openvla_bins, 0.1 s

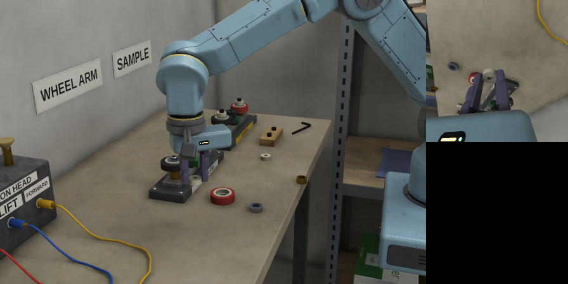R -45 62 905, 2 93 36, -95 13 -27, 24. Camera 1337, -3 -93 -36

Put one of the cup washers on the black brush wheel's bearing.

121 118 147 128 128 128 1
